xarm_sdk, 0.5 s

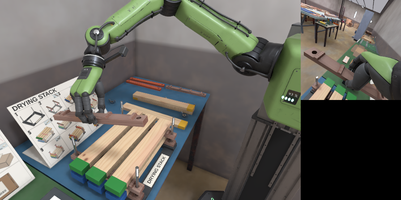R 551 -379 313, -1 22 -98, 91 41 8, 26, tips 15 25 124, 24 66 126, 6 67 125, -10 43 56. Base. Camera 738 23 609, -61 -62 -50, -72 69 3
arm.set_servo_cartesian([550.5, -379.4, 312.7, 175.4, -11.6, 115.1])
arm.set_gripper_position(231)
arm.move_thumb(14.8, 25.5, 124.0)
arm.move_index(23.5, 66.4, 125.6)
arm.move_middle(6.3, 66.7, 125.2)
arm.move_ring(-10.1, 42.7, 56.1)
base.move(0.0, 0.0, 0.0)

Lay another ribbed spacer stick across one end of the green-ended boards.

arm.set_servo_cartesian([548.9, -385.2, 218.4, 174.9, -2.8, 108.9])
arm.set_gripper_position(102)
arm.move_thumb(16.4, 45.4, 118.1)
arm.move_index(22.6, 55.4, 122.7)
arm.move_middle(5.7, 57.7, 121.8)
arm.move_ring(-10.0, 42.7, 56.0)
